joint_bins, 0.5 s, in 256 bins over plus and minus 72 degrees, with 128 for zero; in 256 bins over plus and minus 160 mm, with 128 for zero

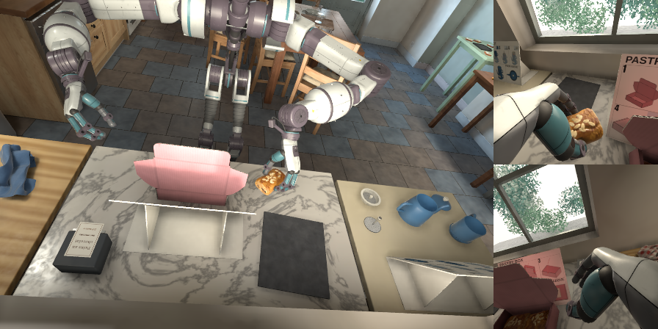R joints 20 82 0 112 95 -32 44, 675 -414 273, 18 72 -67, 97 -25 0, 40, tips 21 27 153, 30 88 155, 6 88 154. L joints 106 56 -92 115 47 -70 113, 743 197 177, 13 -38 -92, -80 -58 13, 56, tips 21 -20 153, 30 -96 154, 6 -97 154. Torso joints 465. Base. Camera 1331 -30 917, -65 13 -75, 0 99 17

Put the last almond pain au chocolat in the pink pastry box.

128 128 129 128 128 128 128 86 128 128 128 128 128 128 128 128 128 129 123 126 142 128 131 120 116 128 128 128 128 128 128 128 128 128 127 128 128 128
